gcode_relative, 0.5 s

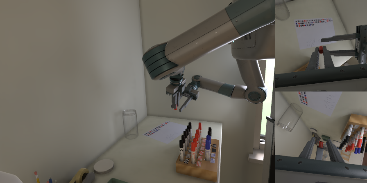R 363 -272 198, 61 60 -52, -78 57 -26, 46. L 373 -245 223, 0 -42 -91, -63 -71 33, 15. Base. Camera 476 742 530, 12 -97 -21, -99 -11 -8

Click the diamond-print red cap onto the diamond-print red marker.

T1 G91 G1 X56.2 Y-33.4 Z-17.2
T2 G91 G1 X-71.6 Y101.0 Z-15.6 A18.0 B1.2 C17.8 S0.0
